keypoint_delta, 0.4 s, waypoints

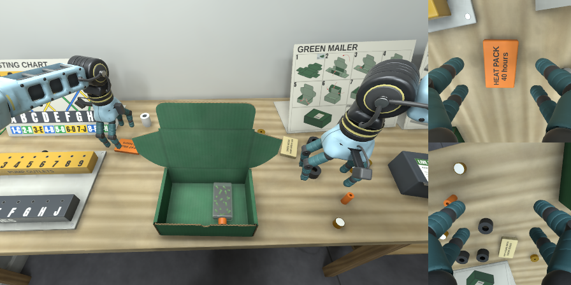R 251 397 262, -1 100 0, -98 -1 17, 75, tips 19 -46 131, 19 46 131, -19 46 131, -19 -46 131. L -307 487 471, 0 100 0, 16 0 99, 79, tips 19 48 131, 19 -47 131, -19 -48 131, -19 47 131. Base. Head 0 48. Camera 559, 0 75 66, 100 0 0

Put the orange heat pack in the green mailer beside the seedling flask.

R528500588506499491501502510t500500500m500501500r500500500 L500500500501500505499500496t500500500i500500500m500500500r500500500 B500500500 E500499
